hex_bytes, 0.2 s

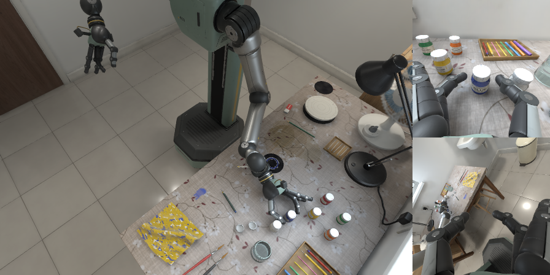R -377 628 750, 24 60 -77, -84 52 14, 42, tips 0 -31 145, 23 101 130, 0 29 146, -23 101 130. L 321 933 268, 50 30 -81, -85 -1 -53, 53, tips 0 36 145, 23 -101 131, 0 -34 147, -23 -101 131. Camera 965, 0 83 55, 100 0 0

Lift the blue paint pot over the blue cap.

800800800800800800A828008008008008008008008008008008008007E77F97F3800800800A188007C58018008008008008477FF800800800
